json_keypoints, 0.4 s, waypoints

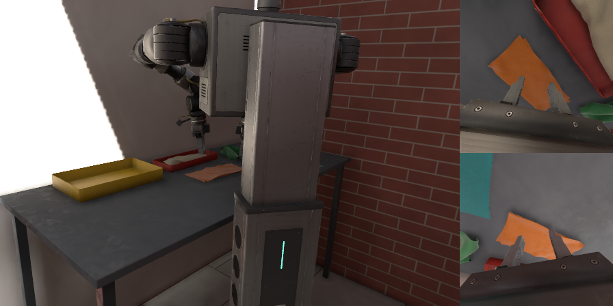R 454 -73 105, 7 13 -99, -95 32 -2, 50. L 504 96 103, -4 -14 -99, 95 -31 0, 48. Base. Camera -856 340 448, 93 -26 -25, -25 -97 4
{"right": {"points": [446.1, -89.1, 223.3, 487.2, -84.4, 105.3, 420.7, -62.2, 103.9]}, "left": {"points": [508.8, 112.9, 222.1, 535.9, 85.4, 103.5, 471.7, 106.7, 103.2]}, "base": [0.0, 0.0, 0.000]}

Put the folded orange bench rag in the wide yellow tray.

{"right": {"points": [432.8, -61.6, 222.2, 475.1, -67.6, 104.1, 415.0, -24.3, 103.6]}, "left": {"points": [541.4, 99.0, 220.8, 557.9, 60.6, 102.6, 498.9, 102.9, 102.9]}}
